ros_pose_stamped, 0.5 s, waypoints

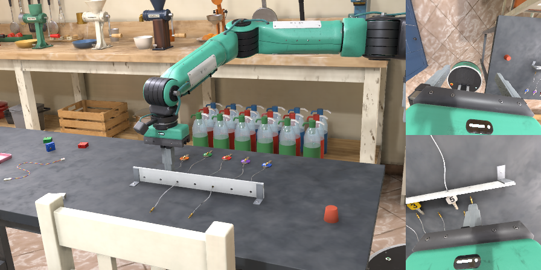R 589 -661 26, -2 0 -100, 13 -99 0, 0. L 622 -33 242, 0 0 -100, 0 -100 0, 110. Camera 1494 23 506, -80 -51 -33, -52 85 -6
right_pose: {position: {x: 0.5893, y: -0.6612, z: 0.0260}, orientation: {x: -0.998, y: -0.063, z: 0.009, w: 0.000}}
right_gripper: {position: 0.0000}
left_pose: {position: {x: 0.6220, y: -0.0326, z: 0.2421}, orientation: {x: -1.000, y: -0.001, z: 0.001, w: 0.001}}
left_gripper: {position: 0.1100}

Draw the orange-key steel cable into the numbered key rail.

right_pose: {position: {x: 0.5943, y: -0.6611, z: 0.0260}, orientation: {x: -0.999, y: -0.048, z: 0.009, w: 0.001}}
left_pose: {position: {x: 0.6216, y: -0.0325, z: 0.2420}, orientation: {x: -1.000, y: -0.001, z: 0.000, w: 0.000}}
